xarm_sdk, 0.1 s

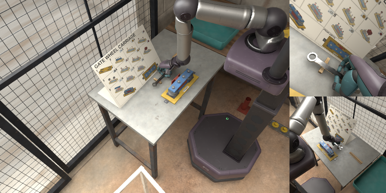R 482 150 815, 1 0 -100, 100 1 1, 5, tips 18 32 107, 19 59 107, 7 44 64, -10 42 57, -22 41 52. Base. Camera -75 898 1883, 42 -42 -81, -76 -65 -6
arm.set_servo_cartesian([482.3, 150.4, 815.2, 179.7, 0.1, 90.6])
arm.set_gripper_position(42)
arm.move_thumb(17.8, 32.0, 106.8)
arm.move_index(18.5, 59.1, 107.4)
arm.move_middle(6.8, 44.3, 64.3)
arm.move_ring(-9.7, 41.6, 57.5)
arm.move_little(-21.5, 40.8, 52.3)
base.move(0.0, 0.0, 0.0)

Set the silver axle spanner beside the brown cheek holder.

arm.set_servo_cartesian([482.6, 150.4, 808.4, 179.6, 0.0, 90.7])
arm.set_gripper_position(0)
arm.move_thumb(17.6, 33.8, 105.2)
arm.move_index(19.4, 55.1, 106.3)
arm.move_middle(6.8, 44.5, 65.0)
arm.move_ring(-9.7, 42.4, 57.5)
arm.move_little(-21.2, 40.8, 52.2)
base.move(0.0, -0.1, 0.0)
